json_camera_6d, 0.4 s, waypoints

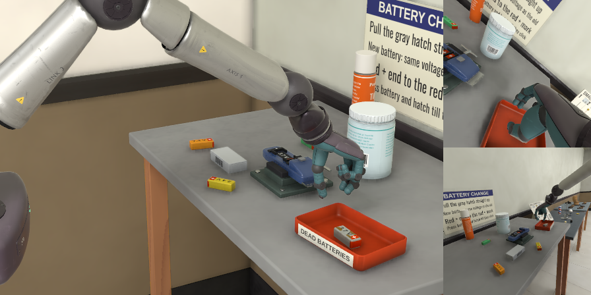R 213 77 1371, 0 93 37, 90 -17 41, 36, tips 14 22 124, 23 72 125, 7 72 125, -10 40 66, -21 39 60. Base. Camera 1633, -1 -93 -37
{"arm": {"position": [0.213, 0.077, 1.371], "rotation": [-0.444, -0.332, 0.832, 0.896, -0.169, 0.411], "gripper": 0.036, "thumb": [0.014, 0.022, 0.124], "index": [0.023, 0.072, 0.125], "middle": [0.007, 0.072, 0.125], "ring": [-0.010, 0.040, 0.066], "little": [-0.021, 0.039, 0.060]}, "base": [0.000, 0.000, 0.000]}

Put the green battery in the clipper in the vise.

{"arm": {"position": [0.165, 0.005, 1.522], "rotation": [-0.428, -0.336, 0.839, 0.904, -0.161, 0.396], "gripper": 0.036, "thumb": [0.015, 0.021, 0.124], "index": [0.023, 0.072, 0.125], "middle": [0.007, 0.072, 0.125], "ring": [-0.010, 0.040, 0.065], "little": [-0.021, 0.039, 0.060]}, "base": [0.000, 0.000, 0.000]}
